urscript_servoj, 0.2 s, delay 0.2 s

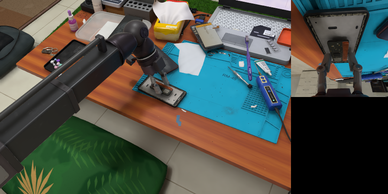R joints 6 160 151 -25 -90 88, 829 -168 30, -4 -42 -91, 100 -7 -1, 32. Torso joints 107. Camera 292 -500 717, 52 39 -76, 52 -85 -8
servoj([0.1097, 0.160, 0.151, -0.4346, -1.5627, 1.5339])
rq_move(138)
set_torso([0.107])

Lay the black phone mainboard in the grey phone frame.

servoj([0.1107, 0.160, 0.151, -0.4305, -1.5608, 1.5338])
rq_move(174)
set_torso([0.096])
